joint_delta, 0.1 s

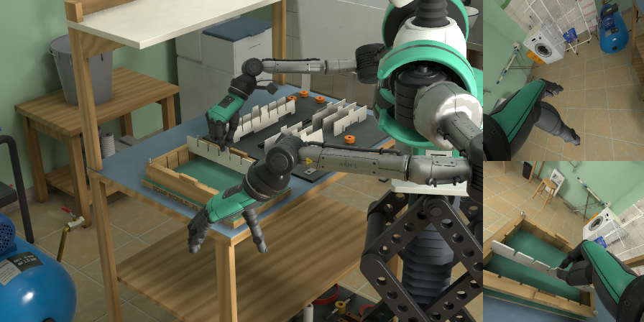R joints 30 46 -31 90 76 -60 -38, 515 -217 919, 4 7 -100, 59 80 8, 0, tips 15 40 125, 16 54 126, 6 45 65, -10 42 57, -22 41 52. L joints 88 119 -89 129 82 -50 13, 336 449 1069, 0 0 -100, -100 0 0, 96, tips 15 12 123, 21 -106 124, 4 -106 125, -13 -107 122, -28 -104 102. Torso joints 351. Base. Camera 46 1548 1833, 21 -86 -47, -98 -22 -3

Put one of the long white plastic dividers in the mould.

R498493494487494506492500t502508498i502491497m500500500r500499501l501499501 B500500500
